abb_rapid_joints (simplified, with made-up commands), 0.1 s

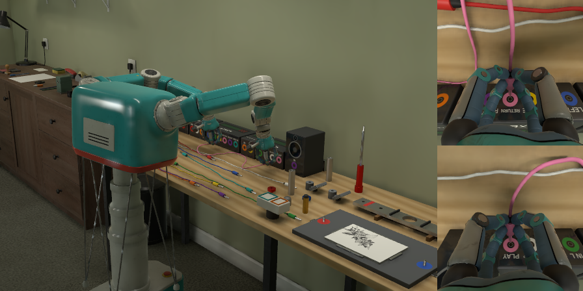R joints 104 84 -122 115 84 -48 16, 451 -401 799, 22 -4 -98, 80 57 16, 12, tips 0 -11 122, 11 0 121, 0 14 124, -14 0 123. L joints 97 16 -89 74 84 -71 25, 510 -40 799, 23 -3 -97, -56 82 -15, 12, tips 0 11 122, 11 0 122, 0 -14 123, -15 0 124. Torso joints 338. Base. Camera -1397 -1715 1611, 72 62 -31, 65 -76 0
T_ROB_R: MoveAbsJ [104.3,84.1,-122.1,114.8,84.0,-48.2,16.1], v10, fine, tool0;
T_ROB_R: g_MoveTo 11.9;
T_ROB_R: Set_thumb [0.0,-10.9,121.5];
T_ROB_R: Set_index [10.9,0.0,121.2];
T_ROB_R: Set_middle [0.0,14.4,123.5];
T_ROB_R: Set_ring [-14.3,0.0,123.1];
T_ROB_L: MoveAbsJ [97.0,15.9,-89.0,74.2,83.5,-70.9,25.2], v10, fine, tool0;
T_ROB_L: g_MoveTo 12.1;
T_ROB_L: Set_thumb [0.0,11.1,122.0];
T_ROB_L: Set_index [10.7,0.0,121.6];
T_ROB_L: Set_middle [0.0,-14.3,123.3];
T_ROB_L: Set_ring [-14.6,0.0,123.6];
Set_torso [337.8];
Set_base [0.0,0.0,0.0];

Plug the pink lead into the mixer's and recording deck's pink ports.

T_ROB_R: MoveAbsJ [103.7,82.5,-121.2,111.4,86.9,-48.4,13.3], v150, fine, tool0;
T_ROB_R: g_MoveTo 0.0;
T_ROB_R: Set_thumb [0.0,-2.5,116.6];
T_ROB_R: Set_index [-1.2,0.0,114.2];
T_ROB_R: Set_middle [0.0,-4.6,113.4];
T_ROB_R: Set_ring [2.8,0.0,114.0];
T_ROB_L: MoveAbsJ [96.8,14.3,-88.2,69.0,84.7,-71.4,21.5], v300, fine, tool0;
T_ROB_L: g_MoveTo 0.0;
T_ROB_L: Set_thumb [0.0,2.7,117.6];
T_ROB_L: Set_index [-2.4,0.0,114.4];
T_ROB_L: Set_middle [0.0,2.8,114.2];
T_ROB_L: Set_ring [3.3,0.0,114.2];
